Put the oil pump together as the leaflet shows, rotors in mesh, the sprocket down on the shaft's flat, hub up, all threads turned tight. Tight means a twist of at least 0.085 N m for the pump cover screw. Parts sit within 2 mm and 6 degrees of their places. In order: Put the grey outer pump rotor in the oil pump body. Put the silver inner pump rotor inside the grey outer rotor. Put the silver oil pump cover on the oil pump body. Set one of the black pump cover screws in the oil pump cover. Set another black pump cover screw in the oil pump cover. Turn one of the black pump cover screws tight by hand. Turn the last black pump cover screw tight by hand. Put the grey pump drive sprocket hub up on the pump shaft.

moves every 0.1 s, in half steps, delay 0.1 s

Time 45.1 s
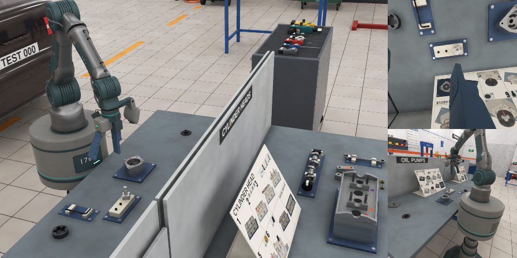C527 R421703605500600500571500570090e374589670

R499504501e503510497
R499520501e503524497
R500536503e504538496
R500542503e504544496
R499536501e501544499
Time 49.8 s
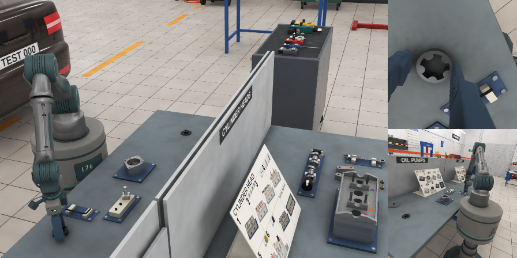C527 R368761572497599512475488596065e359627628

hold
R501496502500500500460
R501496502500500500460
R500498502500500500460
R499498504500500500490
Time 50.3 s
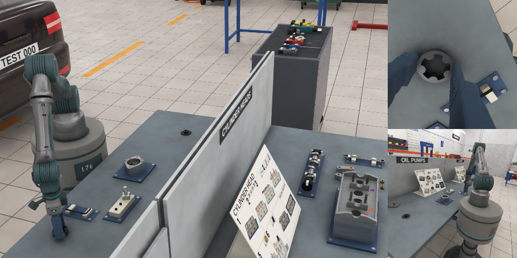C527 R368761572497599512475488596057e360627628

R499498504500500500490
R500498502500500500490
hold
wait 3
R499484504
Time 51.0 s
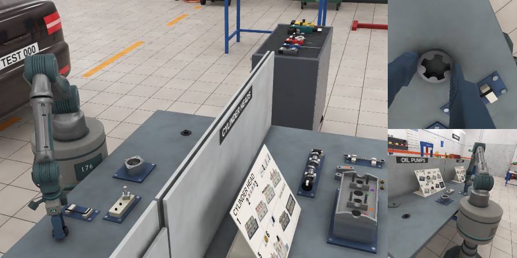C527 R368761572497599512475488596057e359627628

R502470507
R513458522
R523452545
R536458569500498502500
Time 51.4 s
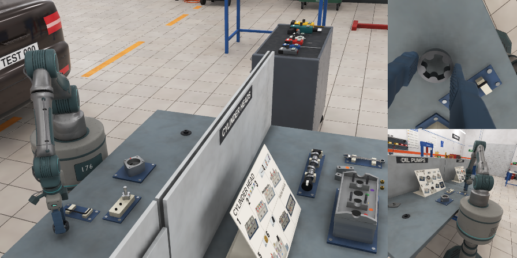C527 R370753577497599512475488596057e360620634

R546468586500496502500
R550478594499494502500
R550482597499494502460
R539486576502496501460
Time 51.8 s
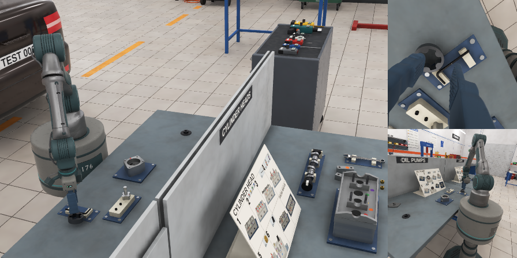C527 R380748596494599510472489595047e366611646

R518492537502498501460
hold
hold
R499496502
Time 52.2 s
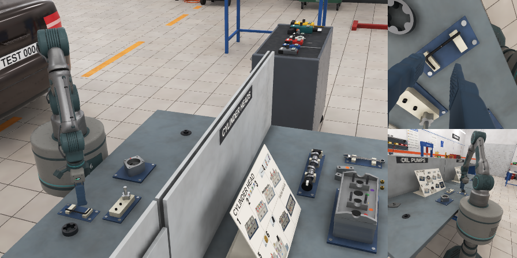C527 R383748600494599511471488595047e367609649

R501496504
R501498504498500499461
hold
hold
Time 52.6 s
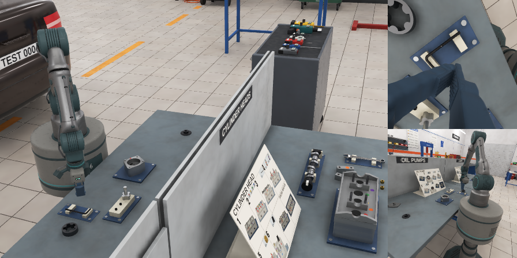C527 R383748600494599510471488595000e367609649

R495500488500502500540
R492504472500506500540
R485512447500512500540
R477518427501516498540
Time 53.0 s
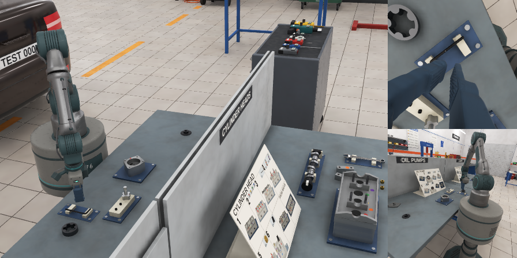C527 R381749594495599511475488596038e366612645

R475520421500518498527
R477518429500516498500
R485510450498512500500
R493506470498508500500
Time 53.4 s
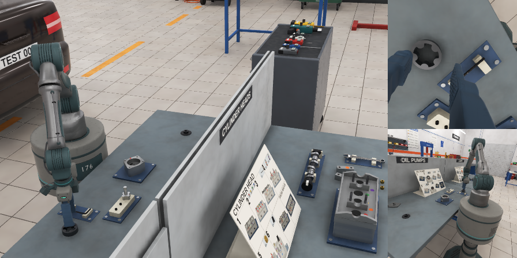C527 R376753579498599513486487598065e363620635

R498500488
R498498498
hold
hold
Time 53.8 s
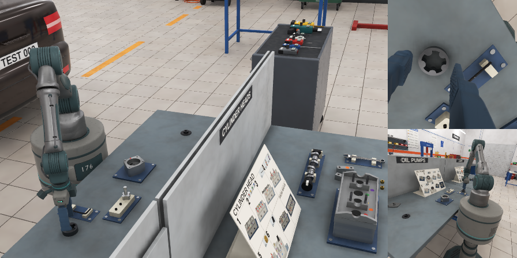C527 R376754577498599512488488598065e363621633

R502506502
R504516500
R504524498
R502526498
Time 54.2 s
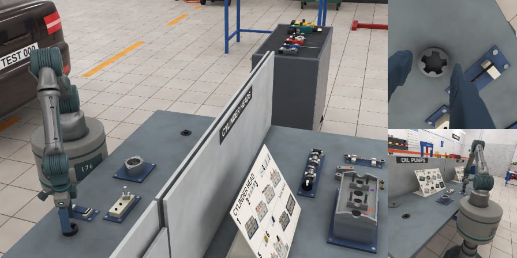C527 R377757576498599512488488598065e364624632

R500520500498500498500
R500512500
R500504502
hold
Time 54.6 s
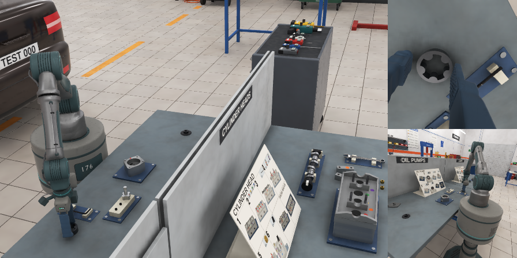C527 R377761576499599512488488599065e364626630

hold
hold
R500496502500500500460
R500496502500500500460
R500498504500500500460
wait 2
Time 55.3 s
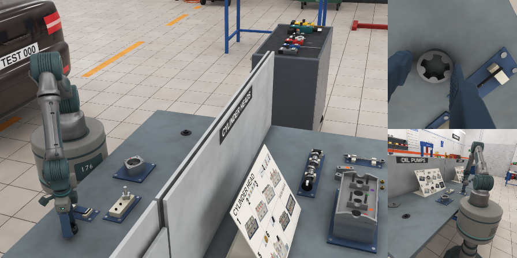C527 R377761576499599512488488599059e364626630

R500498502500500500490
R500498502500500500490
R500498502498500500490
hold
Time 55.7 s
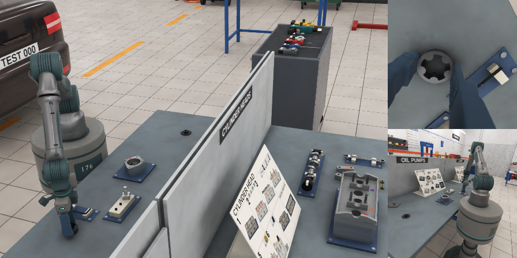C527 R377761576499599512488488599057e364626630

hold
hold
hold
R502484502
R503468506
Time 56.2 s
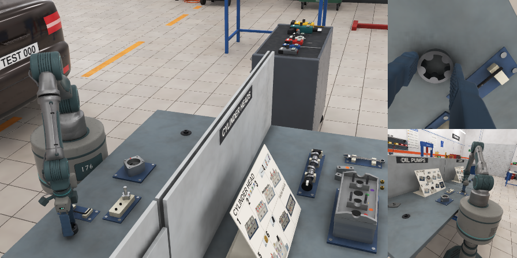C527 R377760576499599512488488599057e364625630

R511454526500500502500
R522450551500498502500
R535458577500496502500
R543468594500494500500
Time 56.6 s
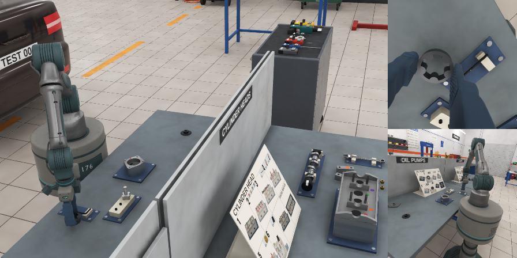C527 R381751585498599511486489598057e366616640

R547476599502492502500
R547480602502490502500
R548480601502488502500
R546480602500488502500
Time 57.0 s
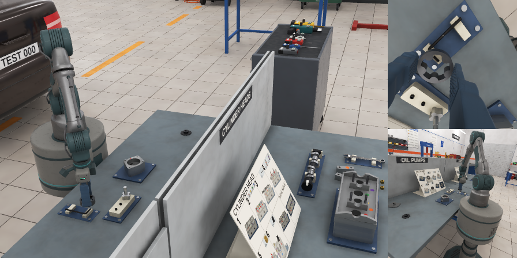C527 R391747607495599510479489597057e371608653

R546480602499486504500
R546480601501484504500
R548480600501482504500
R547482600501482504500
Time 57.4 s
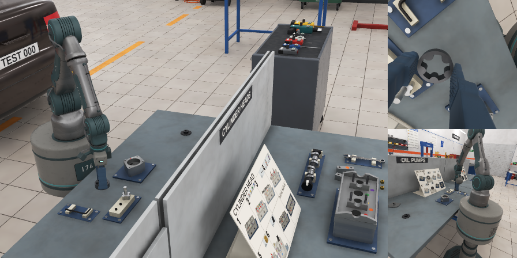C527 R401743628490599508469489594057e376602666

R546482602499484502500
R547480603499486502500
R547480601501488503500
R548482600502490501500
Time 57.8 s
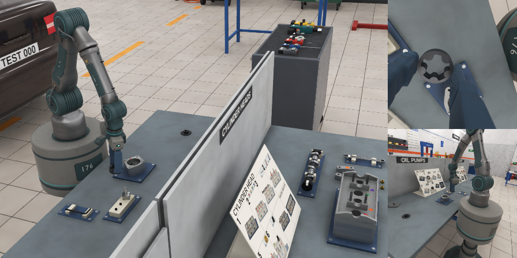C527 R410740647487599506460489591057e378598677

R546486599502492501500
R545490595502494501500
R535506576502496501500
R526520554
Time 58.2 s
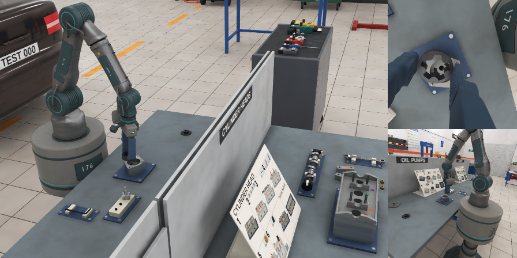C527 R420739669484599504454489588057e383597689

R512526529501498498500
R503524511
R499514502501500498500
hold
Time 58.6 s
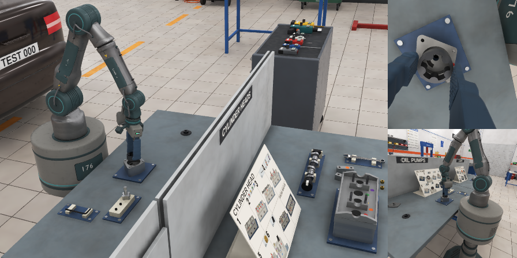C527 R422744673485599505453489588057e387599689

hold
R498496499
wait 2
R496498498
hold
